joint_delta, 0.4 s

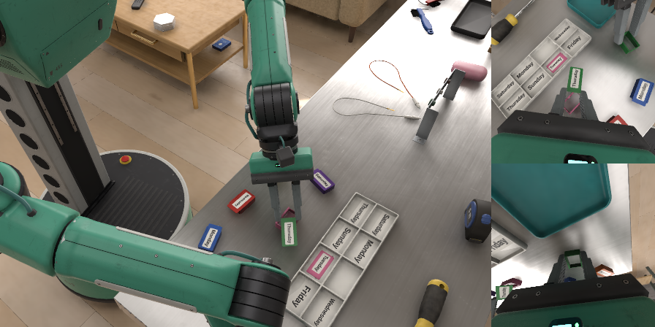R joints 85 35 -96 48 -71 98 44, 701 -360 18, -35 21 -91, -52 -85 0, 30. L joints 89 0 -100 63 -96 50 -3, 729 -167 52, 34 -39 -86, -91 -38 -18, 27. Torso joints 594. Camera 858 -608 727, -29 58 -76, 90 43 -1

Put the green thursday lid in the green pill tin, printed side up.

R500500500500500500500493 L480513553335608570040494
